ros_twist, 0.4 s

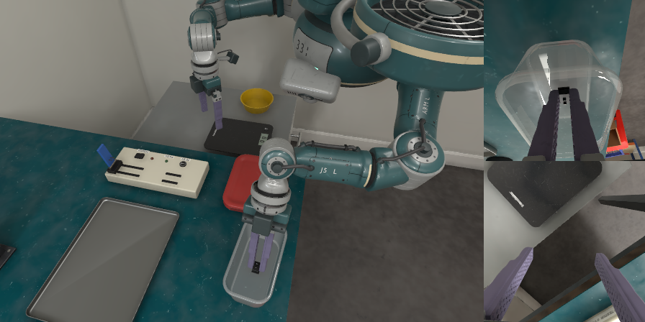R 348 -127 52, 0 0 -100, 0 100 0, 80. L 463 291 20, 32 27 -91, -64 76 0, 12. Camera 610 494 600, -33 -58 -74, -86 52 -2

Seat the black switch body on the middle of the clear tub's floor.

right_twist: {linear: {x: 0.000, y: 0.000, z: 0.000}, angular: {x: 0.00, y: 0.00, z: 0.00}}
right_gripper: {position: 0.080}
left_twist: {linear: {x: 0.001, y: 0.000, z: -0.003}, angular: {x: 0.00, y: 0.00, z: 0.00}}
left_gripper: {position: 0.027}
